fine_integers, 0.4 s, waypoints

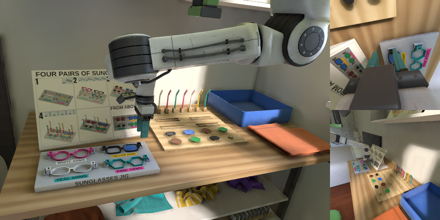R 648 289 76, 0 0 -100, -99 -14 0, 43. Base. Camera -172 419 508, 90 -23 -37, -21 -97 9
64846,28947,7557,-23743,20535,-70,4253,0,0,0

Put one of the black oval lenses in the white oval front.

66283,14424,7538,-23584,20701,-76,4253,-3,1,1
